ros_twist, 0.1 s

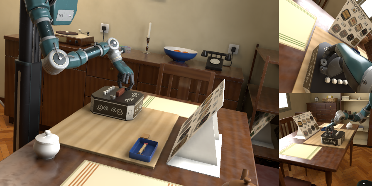R 460 80 877, 0 -1 -100, 100 -10 0, 31, tips 15 24 124, 24 69 126, 6 70 125, -10 40 63, -21 39 57. Base. Camera 1114 -1374 1321, -35 89 -28, 91 40 13

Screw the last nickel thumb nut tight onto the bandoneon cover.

twist: {linear: {x: 0.006, y: 0.002, z: 0.013}, angular: {x: -0.02, y: -0.01, z: 2.18}}
gripper: {position: 0.031}
thumb: {thumb_x: 0.000, thumb_y: 0.000, thumb_z: 0.000}
index: {index_x: 0.000, index_y: 0.000, index_z: 0.000}
middle: {middle_x: 0.000, middle_y: 0.000, middle_z: 0.000}
ring: {ring_x: 0.000, ring_y: -0.001, ring_z: 0.013}
little: {little_x: -0.003, little_y: 0.002, little_z: 0.016}
cmd_vel: {linear: {x: 0.000, y: 0.000}, angular: {z: 0.00}}
